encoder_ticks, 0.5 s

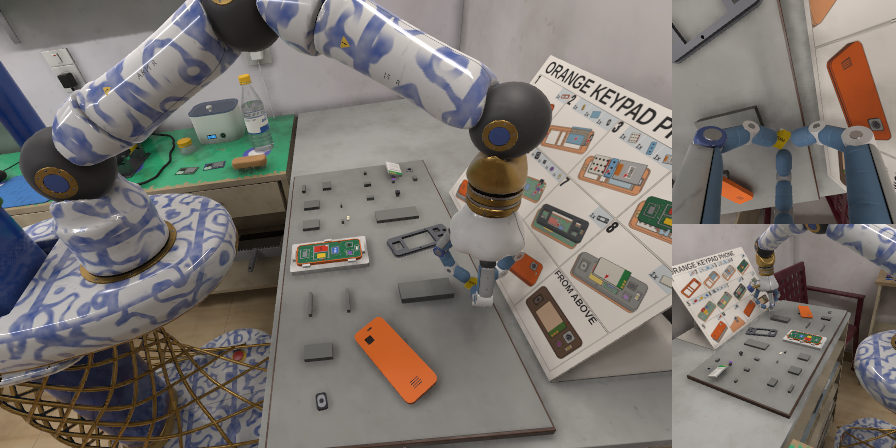R joints 0 58 -42 72 39 64 9, 592 -223 45, 0 0 -100, 59 -81 0, 18, tips 0 -17 132, 15 9 132, -15 8 132. Torso joints 456. Base. Camera 373 -513 453, 8 77 -63, 97 -21 -12
2048,2708,1569,2865,2492,2779,2149,18,0,-17,132,15,9,132,-15,8,132,456,0,0,2048

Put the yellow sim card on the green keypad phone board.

1889,2577,1494,3167,2522,2678,2271,16,0,-16,131,13,8,131,-13,8,131,456,0,0,2048
